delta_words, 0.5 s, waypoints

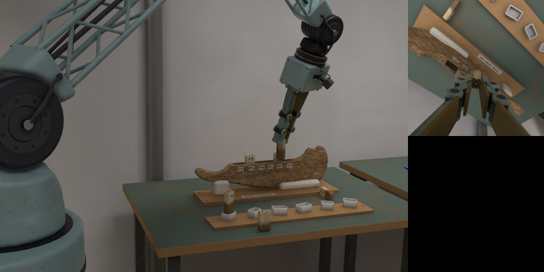R 234 317 1543, -26 94 22, -64 0 -77, 15. Base. Camera 516, 0 20 98, 100 -1 0

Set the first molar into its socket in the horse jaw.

R left 16 up 13 away 25 ccw 31 close 15
